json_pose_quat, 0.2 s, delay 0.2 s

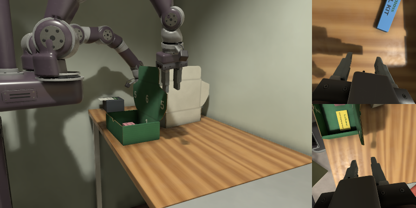R 401 -278 228, 17 21 -96, 98 -13 14, 35. L 641 256 63, 23 -10 -97, -36 -93 1, 58. Base. Camera -81 -868 323, 57 80 -20, 82 -58 1
{"right": {"position": [0.401, -0.278, 0.228], "rotation": [0.021, -0.740, -0.659, -0.133], "gripper": 0.035}, "left": {"position": [0.641, 0.256, 0.063], "rotation": [0.027, 0.976, -0.179, 0.124], "gripper": 0.058}, "base": [0.000, 0.000, 0.000]}

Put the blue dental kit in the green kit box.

{"right": {"position": [0.400, -0.279, 0.229]}, "left": {"position": [0.640, 0.256, 0.064], "rotation": [0.025, 0.975, -0.179, 0.127]}, "base": [0.008, 0.000, -0.014]}
